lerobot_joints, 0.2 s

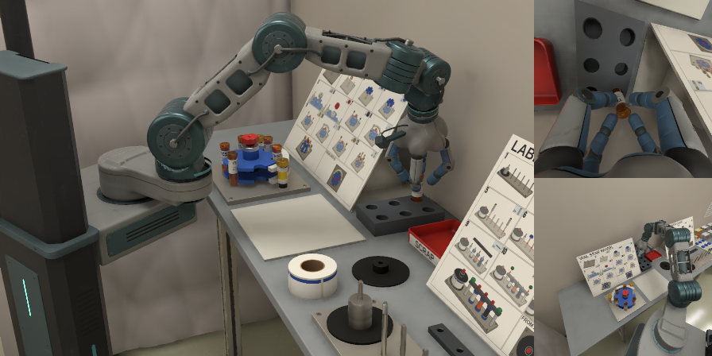R joints 86 -32 41 71 -39 61 -42, 451 -469 84, 26 16 -95, 87 38 30, 34, tips 0 -27 158, 27 0 157, 0 27 157, -27 0 157. Torso joints 576. Base. Camera -757 -1177 687, 66 63 -40, 68 -73 -4
{"j1.pos": 86.2, "j2.pos": -32.5, "j3.pos": 41.3, "j4.pos": 70.7, "j5.pos": -39.1, "j6.pos": 61.0, "j7.pos": -42.3, "grip.pos": 21, "thumb_x.pos": 0.0, "thumb_y.pos": -26.7, "thumb_z.pos": 157.8, "index_x.pos": 27.1, "index_y.pos": 0.0, "index_z.pos": 157.4, "middle_x.pos": 0.0, "middle_y.pos": 26.7, "middle_z.pos": 157.2, "ring_x.pos": -26.7, "ring_y.pos": 0.0, "ring_z.pos": 157.5, "t1.pos": 575.7, "forward.pos": 0.0, "left.pos": 0.0, "turn_left.pos": 0.0}

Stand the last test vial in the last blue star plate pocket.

{"j1.pos": 86.2, "j2.pos": -32.5, "j3.pos": 41.2, "j4.pos": 70.7, "j5.pos": -39.1, "j6.pos": 61.0, "j7.pos": -42.3, "grip.pos": 8, "thumb_x.pos": 0.0, "thumb_y.pos": -13.7, "thumb_z.pos": 157.8, "index_x.pos": 15.1, "index_y.pos": 0.0, "index_z.pos": 157.4, "middle_x.pos": 0.0, "middle_y.pos": 15.7, "middle_z.pos": 157.2, "ring_x.pos": -14.7, "ring_y.pos": 0.0, "ring_z.pos": 157.5, "t1.pos": 575.7, "forward.pos": 0.0, "left.pos": 0.0, "turn_left.pos": 0.0}
